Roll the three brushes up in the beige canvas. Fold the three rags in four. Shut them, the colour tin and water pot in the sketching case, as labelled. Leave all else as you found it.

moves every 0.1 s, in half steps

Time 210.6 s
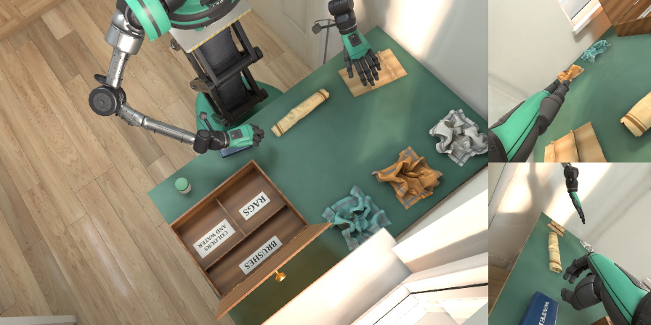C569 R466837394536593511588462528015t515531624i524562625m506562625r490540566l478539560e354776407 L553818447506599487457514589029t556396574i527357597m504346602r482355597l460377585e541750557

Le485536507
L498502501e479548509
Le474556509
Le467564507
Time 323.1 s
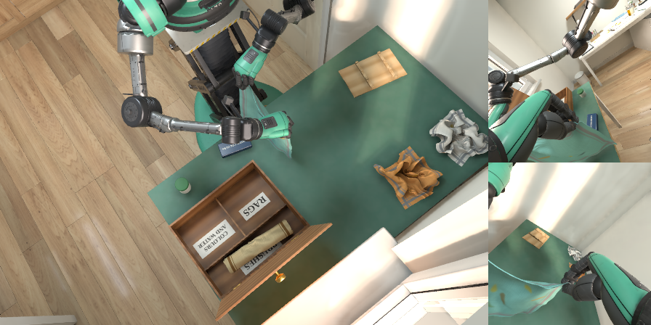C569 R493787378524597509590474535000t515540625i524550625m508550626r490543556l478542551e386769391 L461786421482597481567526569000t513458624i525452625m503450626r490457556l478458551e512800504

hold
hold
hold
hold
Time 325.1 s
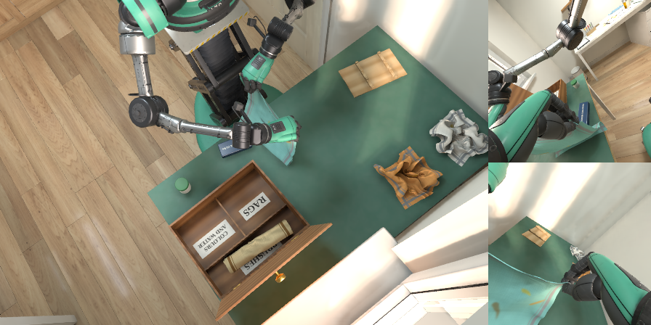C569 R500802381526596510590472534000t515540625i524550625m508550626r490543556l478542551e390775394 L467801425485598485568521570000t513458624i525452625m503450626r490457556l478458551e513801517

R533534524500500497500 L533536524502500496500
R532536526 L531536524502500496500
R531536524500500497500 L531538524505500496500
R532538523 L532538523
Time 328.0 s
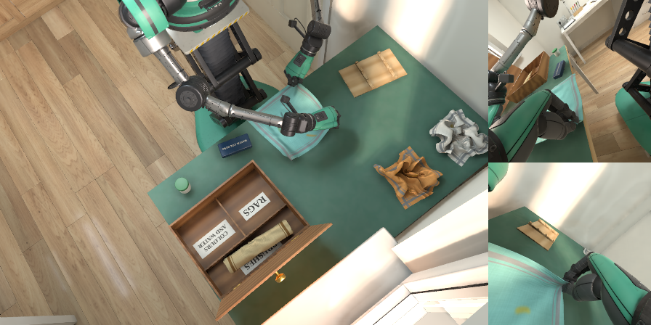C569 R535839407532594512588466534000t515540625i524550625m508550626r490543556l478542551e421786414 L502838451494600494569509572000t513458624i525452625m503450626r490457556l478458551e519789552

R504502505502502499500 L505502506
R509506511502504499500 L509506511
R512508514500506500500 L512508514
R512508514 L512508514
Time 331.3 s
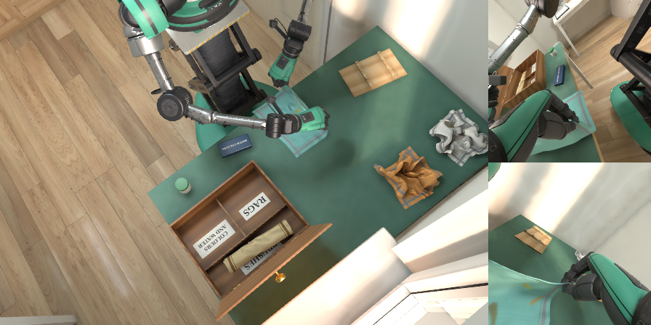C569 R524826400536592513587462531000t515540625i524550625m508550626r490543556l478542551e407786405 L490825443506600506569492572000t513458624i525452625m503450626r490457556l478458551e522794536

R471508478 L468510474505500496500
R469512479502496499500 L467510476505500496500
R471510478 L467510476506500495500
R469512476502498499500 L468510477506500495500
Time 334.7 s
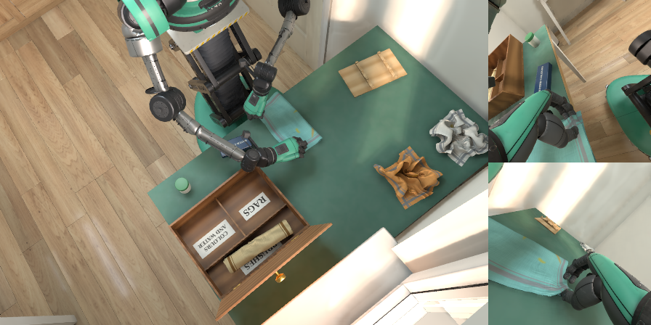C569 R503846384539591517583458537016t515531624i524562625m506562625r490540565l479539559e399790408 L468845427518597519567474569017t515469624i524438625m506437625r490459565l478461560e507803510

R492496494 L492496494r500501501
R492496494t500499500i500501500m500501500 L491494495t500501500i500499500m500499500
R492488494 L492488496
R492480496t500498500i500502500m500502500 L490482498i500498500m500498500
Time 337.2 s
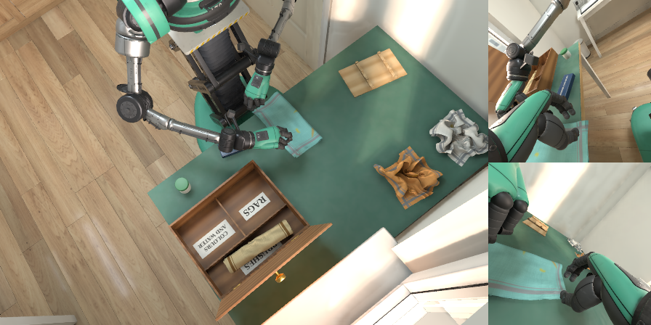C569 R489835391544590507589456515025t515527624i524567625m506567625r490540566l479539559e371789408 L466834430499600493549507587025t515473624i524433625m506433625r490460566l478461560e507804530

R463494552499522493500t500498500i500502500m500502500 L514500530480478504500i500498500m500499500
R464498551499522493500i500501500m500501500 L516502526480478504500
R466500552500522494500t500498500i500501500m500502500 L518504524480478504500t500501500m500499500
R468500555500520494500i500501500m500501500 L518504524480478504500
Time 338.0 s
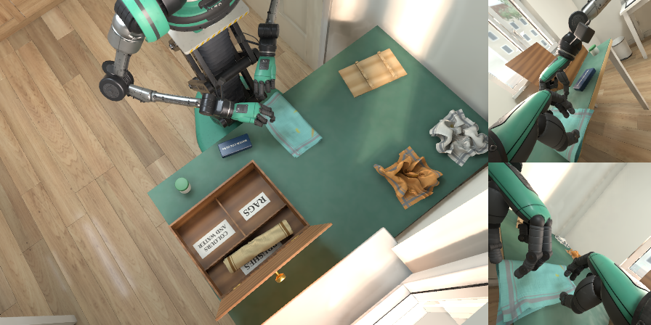C569 R476835412552585491584447488030t514524624i524570625m506570625r490540566l479539559e350796434 L474836439499594465518535592031t514476624i524430625m506430625r490460566l478461560e498796559

R470512551499522496500t500498500i500502500m500502500 L520512520481478503500t501502500i500499500m500499500
R473516552499522496500 L520514517481476503500
R474518553498522494500 L520516515480476504500i500499500m500498500
R477520553498522494500 L519518513480478504500
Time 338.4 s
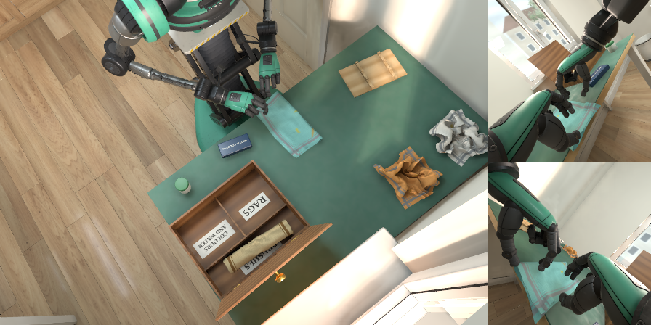C569 R470838422553583482579444475033t514523624i524571625m506571625r490540566l479539559e348799461 L478838442503588452502548588034t515478624i524429625m506429625r490460566l478461560e485793569

R480522554499522493500t501498500i500501500m500501500 L517518511481478503500t500501500i500498500
R484526553500522494500 L519520510481478503500
R486530548499520496500 L518520506483478504500
R492530530499514498500 L511524504488486502500
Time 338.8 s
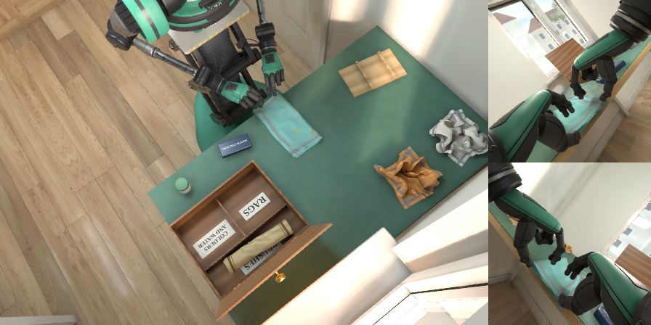C569 R467843433553581474573441464036t515521624i524572625m506572625r490540566l479539559e351794485 L482842443509581442488558580035t515478624i524427625m506428625r490460566l478461560e470791571

R499528511 L506526500496494501500
R502528499 L502528499
R503526497 L502526496
R502528499 L500526497
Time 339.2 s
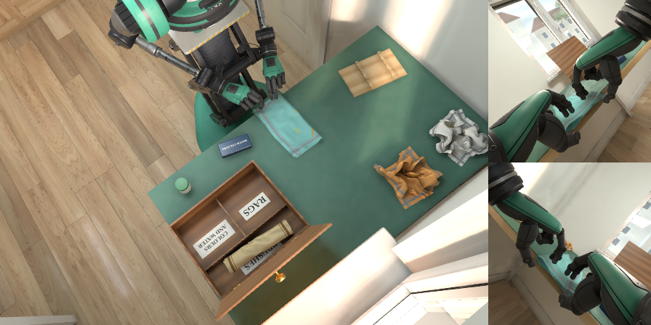C569 R467849433552581473572441463036t515521624i524572625m506572625r490540566l479539559e353794487 L483848443509581442487559580035t515478624i524427625m506428625r490460566l478461560e467793569

R502526499 L502524499
L500516500
R500504500 L500506500
hold
hold
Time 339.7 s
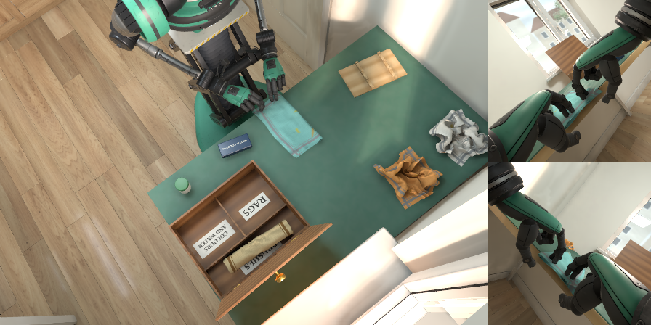C569 R467851433552581473572441463036t515521624i524572625m506572625r490540566l479539559e354796485 L483850443509581442487559580036t515478624i524427625m506428625r490460566l478461560e467794567

R505500493 L505498493
R508498488 L509498489
R513498484 L511498485
R513498484 L511498485
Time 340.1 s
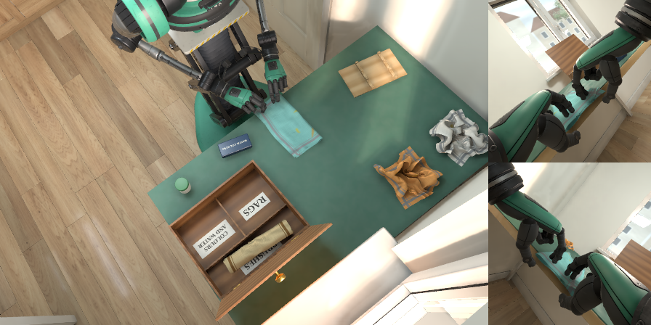C569 R469851430552581473572441463036t515521624i524572625m506572625r490540566l479539559e355797484 L484850441509581442487559580036t515478624i524427625m506428625r490460566l478461560e469795566

R511498485 L511496485
R510496487t500502500i500498500m500498500 L513494487t500498500i500502500m500502500
R505496491501498502500t500504500 L506494492503502500500t500497500i500501500m500501500
R500494497504496505500t500510498i499495499m500495498r500500498l500501498 L503494497508504501500t500492499i500503499m500503499r500499498l501499498
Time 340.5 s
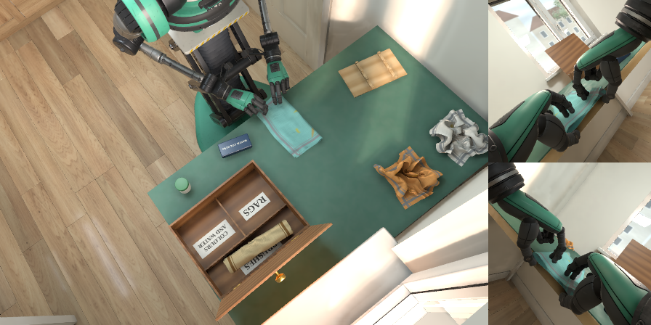C569 R471851428552582474573442464032t515524624i524570625m506570625r490540566l479539559e356798482 L486849439508582443488558581032t515476624i524429625m506429625r490460566l478461560e471796565

R500494500505496509500t501516496i499492498m500492497r500500497l501500497 L500494500510504502500t500498500i500503500m500502500r500500501l501500500
R498494501503496510500t501515496i499492498m500492497l501501497 L501494502510504502500t500497500i500502500m500502500r500500499l500500499
R500494500503494510500m500494499r500500497l501501498 L500494503508504501500t500502501i500500501m500500501r500500501l500500501
R499492498505494509500t500502500i500498500m500498500r500500497l501500498 L500492500510506499500t500498501i500504501m500504501
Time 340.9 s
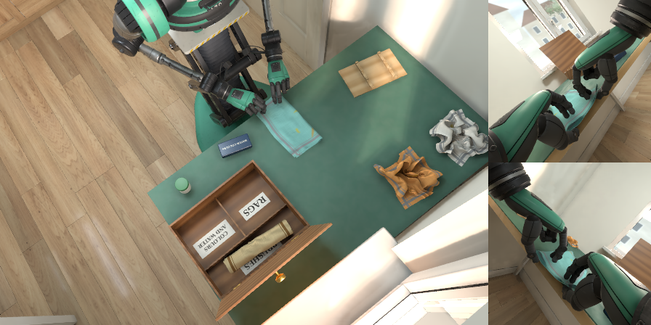C569 R470850429547586479578449465010t516537621i523562623m506562622r490541562l479540556e356799481 L486848439506586449490552585028t515474624i524431625m506431625r490460565l479461559e476796565

R500492497505494512500t499495502i500502501m500502502l500500498 L500492497514508501500t500497500i500504500r500500501
R500492497506492516500t499496502i500502501m500502502r500501498l500500498 L503492497517508501500t500495500i500506500m500505500
R502492499507490518500t499499501i500500501m500500501 L503492497520510502500t500498499i500502499m500501499
R502492499508490516500r500501498l500501498 L502492499518510503500t500494498i500504499m500503498r500500499l500500499
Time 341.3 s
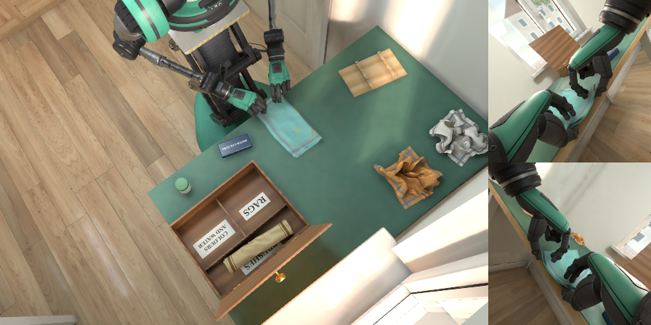C569 R470849428539590484584457467015t516533623i523564624m506564624r490541560l479540554e356800478 L486847439503591458494542590019t515470624i524436625m506436625r490460566l479461560e485796564

R500496500505494512500t500503500i500497500m500497500r499501498 L502494499511506501500t500499500i500502500m500503500r499500500l501500500
R500498500t500504499i500496499m500497499r499501498l500501498 Lt500499500i500501500m500501500r499500500
Rt500504499m500497499r499501498 Lt500494499i499503499m500503499r500500498l500500498
Rt500504499m500497499r500501498 Lt500501500i500501500m500501500r501500500l500501500
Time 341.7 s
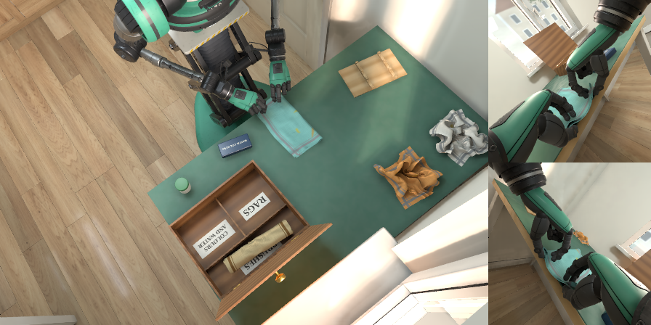C569 R470848428535593487587463468007t516538622i523560624m506560623r490542557l478541552e356801476 L486847439501593462497538593012t515465623i523439624m506439624r490460565l479461559e490796563

R500500500i500498500l500501499 Lt500499500m500501500l500501500
Rt500502500 Lt500495499i500503500m500503500r500500499l500500499
Rt500503500i500498500m500499500 Lt501487496i499507498m500506498r500500497l501500497
Ri500498500m500498500 L502498499t500502500i500499500m500499500r500500501l500499501
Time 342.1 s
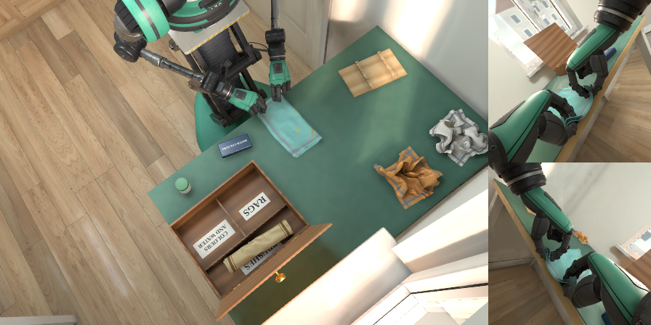C569 R470848428535593487587462468003t516540622i523558624m506558623r490543556l478542551e356801476 L486847440501593462497538593004t516462622i523443624m506443624r490460563l479461557e490796563

Rt500501500 Lt499505502m500497501r500500502l500500502
Rm500499500 Lt499507503i501495502l500500502
Rt500498501i500499500m500500501 Li500498501
Rt500497501r500500502l501499502 Lt500501500
Rr500499503 L500500500i500501500
Rl501498503
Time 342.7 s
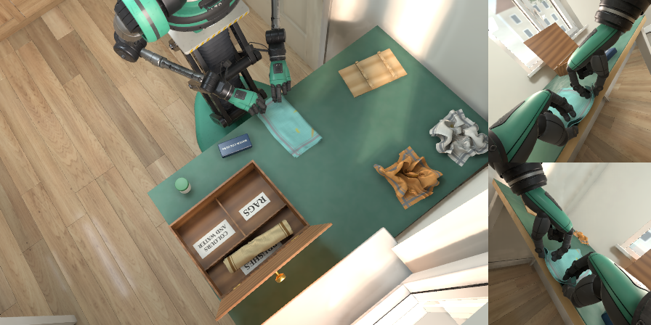C569 R470848428535593487587462468004t515538623i523557624m506558624r490542558l479541552e356801476 L486847439501593462497538593015t515468624i524438626m506439625r490460566l479461559e490796563

Rt500498501i500501500r500499503
Rt500497501i500501501m500501501l500499502
Rr500499503l500500502
Rl500500502
Rt500496501i501503500m500503500r500500502
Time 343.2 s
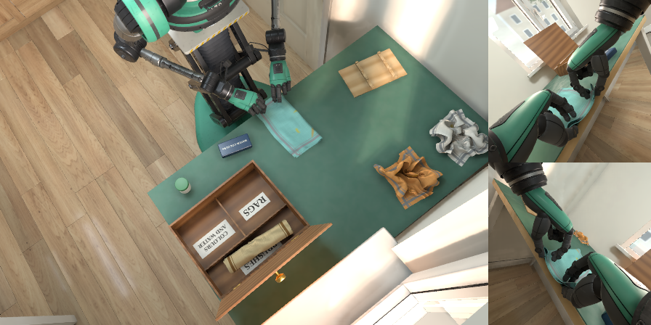C569 R470848428535593487587462468009t515535624i523559625m506559625r490541562l478540556e356801476 L486847439501593462497538593014t515468624i524439626m506439625r490460566l479461559e490796563

Rt500499501i501500500m500501500r500499504l501499504 Lt500499500i500502500m500501500
R502498499501498504500r500500502l500500502 L502498499506502500500t500498499i500502499
R502496496503494510500t500502500i500499500m500498500r500500503l500499503 L503496497511504501500t501493498i499504499m500503499r500500499l500500499
R503496495505494512500t500503500i499499500r500500501l500500501 L505496496514506501500t500497500i500504500m500503500r500500501l500500501
R503496495506494513500t500508498i499497499m500497499r500500499l501500500 L505496496514508501500t500498501m500504501
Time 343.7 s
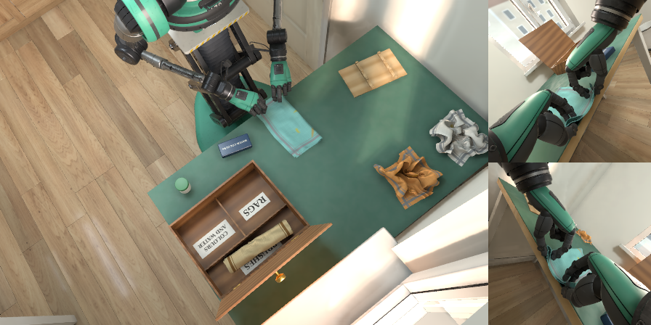C569 R470848428530595489590468470008t515535625i524559625m506559625r490540566l478539559e358802474 L487846439500595468499532595007t515464623i523442625m506441624r490460565l479461559e494797561

R502498496505494512500t500504500i500496500m500496500r500500501l501500500 L505498496513508500500i500504500m500503501r500500501l500500501
R500498497503494510500t499500500i500496500m500495500r500500501 L504498499512506498500t500497500i500505500m500504500
R500498497501496507500i500497501r500500501 Lt500495500i500505500m500506500
Rt499499500i500495500m500495500 L500500500503502500500i500505500
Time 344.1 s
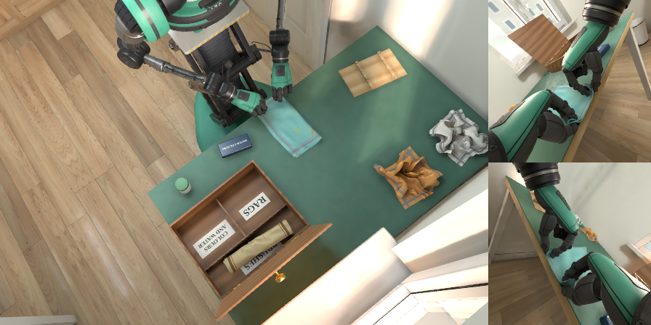C569 R470848428524597493593475473004t516537625i524556626m506555625r490540566l479539559e360804470 L487846439500597475503525597002t515463624i524446626m506445625r490460567l478461560e499797558

Ri500494500m500495500 L500500500t500496500i500506499m500505500
Ri500493499m500494500 Lt500494500m500506499
Rt500503499 Lt500492499i499505498m500506499
Rt500511497i498494498m499495497r500500499 Lt500492498i498505498m500504498
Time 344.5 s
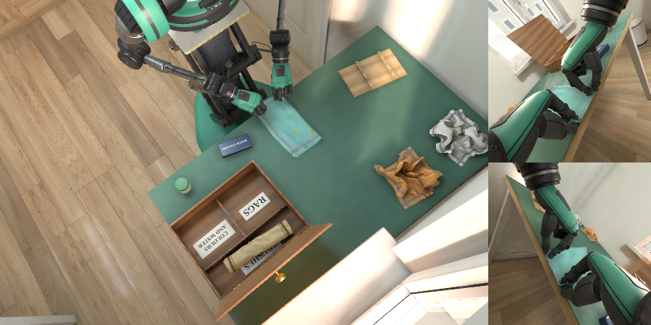C569 R470847427524597493593475473002t515533625i524551626m507551627r490540566l479539559e360804470 L487846439499597475504525597000t515462626i525449626m507449627r490460567l478461560e500797558

Rt501519494i497493497m499492495r500500497l500500498 Lt501485495i497509497m499507496r500500498l501499498
Rt502523492i497491496m499491494l500500497 Lt502479492i496512496m499510494r500500497
Rr500500497 Lt502478491i496513495m499511494l501500497
Rr500500497l501500497 Lr500500497l501500497
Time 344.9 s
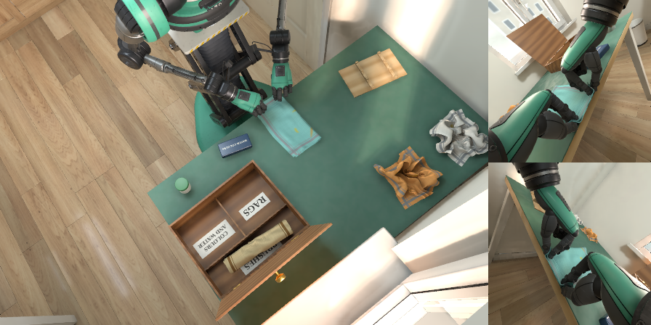C569 R470847427524597493593475473000t516536625i524549625m508551626r490540563l479539557e360804470 L487846439499597475504525597000t516462626i525450626m508449627r490460564l479460558e500797558

Rr500500497 Lr500500497
R499498498r500500497l501501498 L502494499r500500497l500500498
R499490496r500500497l500500498 L502488499r500500497l500500498
R499484496l500500498 L503482497r500500497l500500498
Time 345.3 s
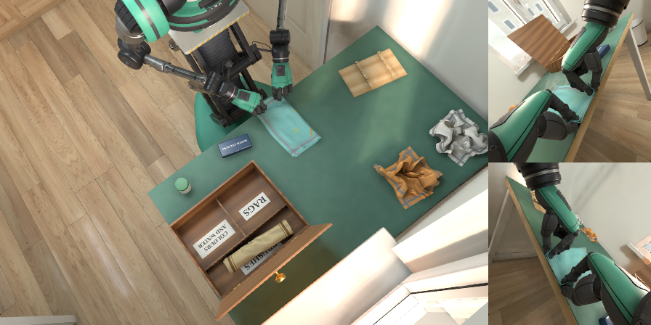C569 R470847427524597493593475473000t516536625i524549625m508551626r491540560l479540554e360804470 L487845439499597475504525597000t516462625i526451625m509449626r491460561l479461555e500797558

R502482496r500501497l500500498 L505482496l500499498
R502482496 L505482496r500499497l500499498
R503480495l500501499 L505482496l500499498
R502480493r499501499 L502480496
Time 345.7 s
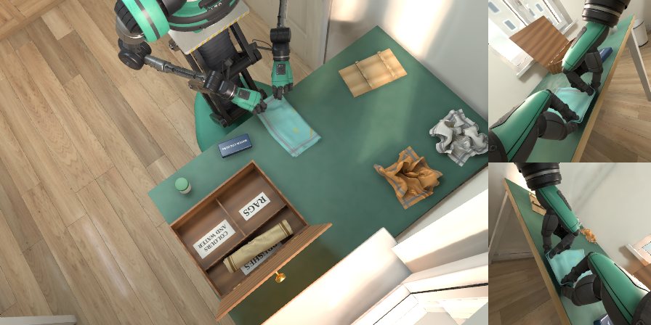C569 R471843427523597493593476473000t516536625i524549625m508551626r491541557l479540552e360804470 L488842438499597475504525597000t516462625i526451625m509449626r491460558l479460553e501797557

R502480493l500501499 L502480496r499499499l500499499
R502484496r499501499l500501499 L503486497l500499499
Rr500501499 Lr499499499
Rr500502499 Lr500498499
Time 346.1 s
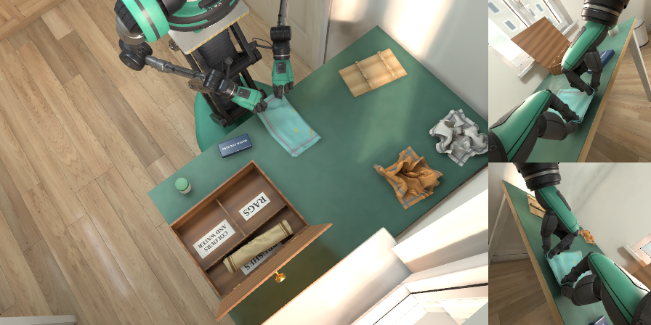C569 R471840426524597493593475473000t516536625i524549625m508551626r490542556l478541551e361804469 L489839437499597476504524597000t516462625i526451625m509449626r490459556l478458551e502797556

R499500498l500501500 L500498500
hold
R500492494 L503492495
R508480488501500502500 L509480489
R514472483 L514470483503500500500
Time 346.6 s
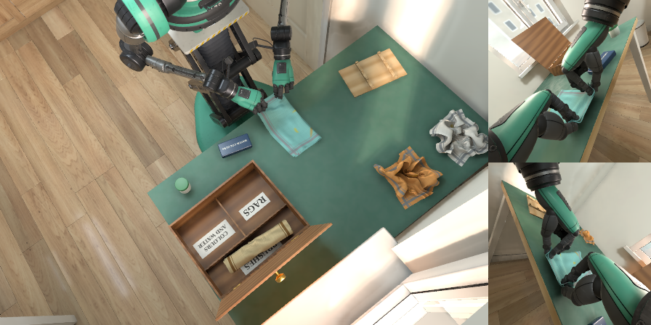C569 R471839425523597493593476473000t516536625i524549625m508551626r490543556l478542551e362805468 L489838437499597475504525597000t516462625i526451625m509449626r490457556l478458551e503797555

R515470480 L516470482
R515468480500498503500 L516470479
R515468480 L515468480
R517472480e520510455 L518472477503500500500
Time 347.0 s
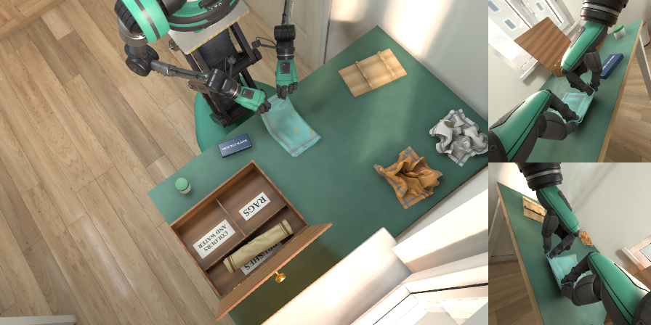C569 R475833421522597493594477474000t516536625i524548625m508551626r490543556l478542551e367807464 L492832433499597477504523597000t516462625i526451625m509449626r490457556l478458551e506798550

R521480475501500502500e520508446 L521480475
R524486469501500504500 L524486469503500500500
R524486467 L526486468503502500500
R524486469501500502500 L526486468504502499500
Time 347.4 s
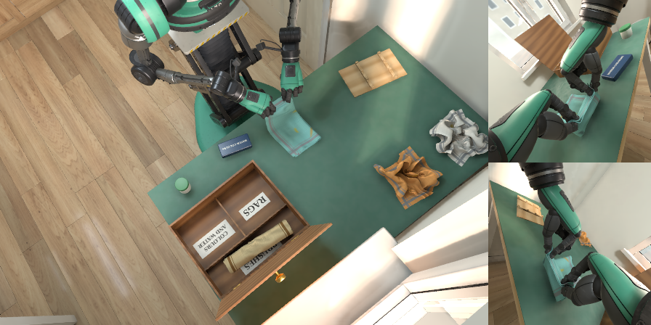C569 R480829415520598494594479474000t516536625i524548625m508551626r490543556l478542551e373809455 L497828426499598479504521598000t516462625i526451625m509449626r490457556l478458551e510800543

R524486469501498502500 L525486471
R524486469501498504500e533502459 L524486469503500500500
R524486469e526496447 L524488469503500500500
R527494467500500503500e523494447 L527494467
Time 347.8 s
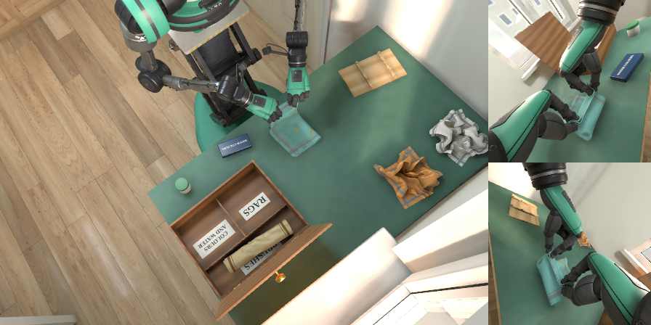C569 R485826409518598495595481474000t516536625i524548625m508551626r490543556l478542551e379809446 L502825420499598482504518598000t516462625i526451625m509449626r490457556l478458551e513800535

R529504463500500503500 L530504464503502500500
R530512461501498504500 L530510461504502499500
R532512460501498504500 L532512460
R532512460e532490463 L533514462503500500500
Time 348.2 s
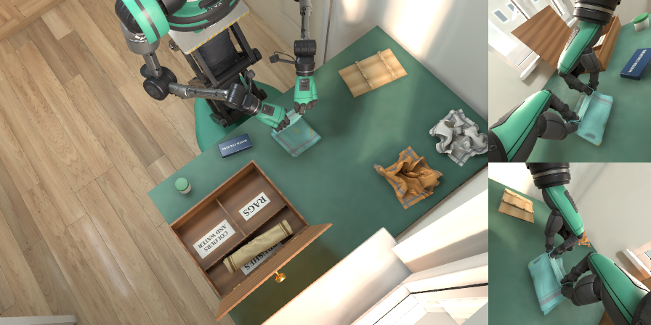C569 R490828402516599496595484475000t516536625i524548625m508551626r490543556l478542551e386808438 L507826413499599484506516599000t516462625i526451625m509449626r490457556l478458551e515800526

R532512460500500503500e525486453 L533514462503500500500
R527518464500500503500e520484455 L529516466504500499500
R521524469500500503500e518488472 L522524471
R518528475501498502500e518492485 L521528475
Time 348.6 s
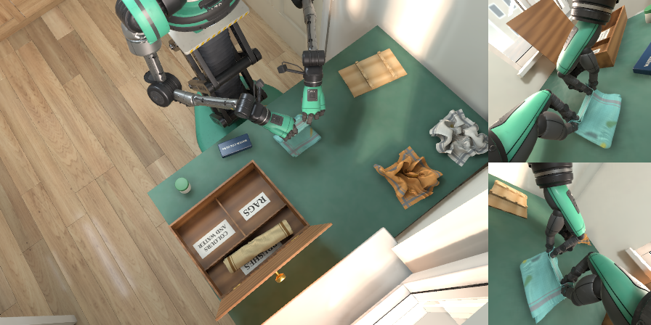C569 R496831395513599496596486475000t516536625i524548625m508551626r490543556l478542551e391805430 L513829406499599486506514599000t516462625i526451625m509449626r490457556l478458551e516799519

R518530477501498502500 L520530478502502499500
R519530476e517492483 L520530478503502500500
R519530476500500503500e512486471 L520532478
R515530477e508486472 L516530482
